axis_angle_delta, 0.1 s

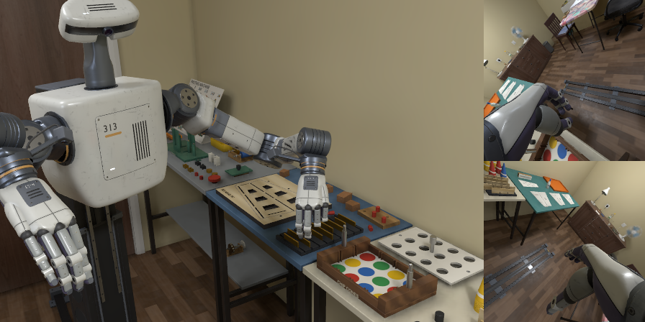R 445 -368 369, 0 0 -100, 100 0 0, 96, tips 15 -12 123, 21 106 124, 4 106 125, -13 107 122, -28 104 102. L 492 222 183, 2 -2 -100, -49 87 -2, 12, tips 15 -33 124, 24 -61 126, 6 -60 125, -10 -40 66, -21 -39 60. Base. Camera 1075 -665 751, -62 71 -34, 76 65 -5

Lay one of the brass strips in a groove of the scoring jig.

right position: 0.0 0.0 0.0; rotation: -0.96 0.28 -0.03 0.1
left position: -4.3 4.5 -2.3; rotation: -0.04 0.01 -1.00 12.0; gripper: 1.2; thumb: 0.0 0.0 0.0; index: 0.0 0.0 -0.1; middle: 0.0 0.0 0.0; ring: 0.0 0.1 0.0; little: 0.1 0.0 0.0
base: 0.0 0.0 0.0
